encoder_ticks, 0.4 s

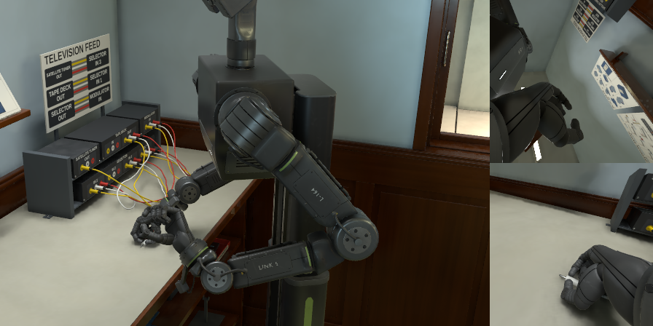R joints -49 22 5 114 27 -18 37, 262 -270 3, 25 47 -85, 89 -46 1, 2, tips 15 27 91, 16 46 92, 5 37 57, -8 34 50, -17 33 45. L joints -49 10 1 126 -24 58 -43, 285 156 291, 91 3 41, 17 89 -43, 11, tips 14 -23 91, 14 -56 92, 6 -37 63, -8 -34 56, -18 -33 50. Torso joints 841. Base. Camera 344 1395 892, -20 -91 -36, -98 21 3
1493,2298,2106,3343,2354,1845,2471,2,15,27,91,16,46,92,5,37,57,-8,34,50,-17,33,45,1489,2163,2060,3487,1771,2712,1555,11,14,-23,91,14,-56,92,6,-37,63,-8,-34,56,-18,-33,50,841,0,0,2048

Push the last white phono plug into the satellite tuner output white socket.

1493,2283,2091,3333,2352,1861,2467,0,15,31,89,16,42,90,5,38,54,-9,35,48,-17,34,44,1489,2163,2059,3487,1771,2711,1556,11,14,-22,91,14,-55,92,6,-37,63,-9,-34,55,-17,-33,50,841,0,0,2048
